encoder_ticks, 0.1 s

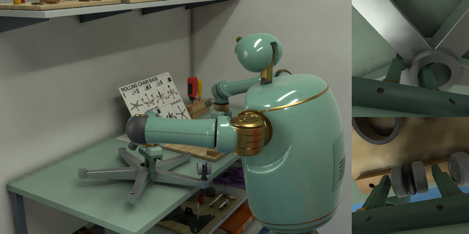R joints 100 77 -92 124 117 -102 87, 427 -348 69, 0 1 -100, -13 -99 0, 74. L joints 107 21 -105 92 -120 94 100, 540 87 37, 2 7 -100, 84 -54 -2, 25. Torso joints 199. Base. Camera -261 1361 750, 45 -84 -31, -88 -47 -2
3182,2925,1005,3458,3383,884,3033,74,3261,2285,854,3092,685,3122,3184,25,199,0,0,2048

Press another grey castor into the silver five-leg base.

3167,2927,1002,3458,3360,904,3023,74,3264,2289,857,3100,684,3122,3189,0,200,0,0,2048
